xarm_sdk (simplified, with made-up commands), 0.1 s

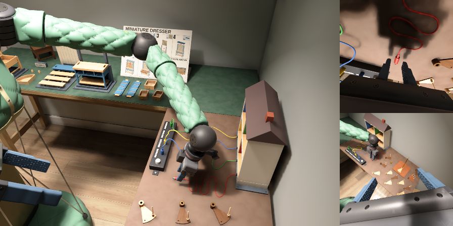R 619 -331 1249, 67 35 -65, 68 -65 34, 110. L 788 49 815, -34 -3 -94, 9 -100 0, 30. Base. Camera 873 -541 1595, -16 76 -63, 98 19 -1
right.set_servo_cartesian([619.0, -331.4, 1248.6, 152.4, -42.6, 65.4])
right.set_gripper_position(850)
left.set_servo_cartesian([788.4, 49.0, 814.6, 179.9, 20.1, 5.0])
left.set_gripper_position(235)
base.move(0.0, 0.0, 0.0)

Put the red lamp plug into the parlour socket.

right.set_servo_cartesian([618.9, -331.3, 1248.6, 152.4, -42.6, 65.4])
left.set_servo_cartesian([788.2, 48.9, 797.4, 179.9, 20.0, 5.0])
base.move(0.0, -0.1, 0.0)
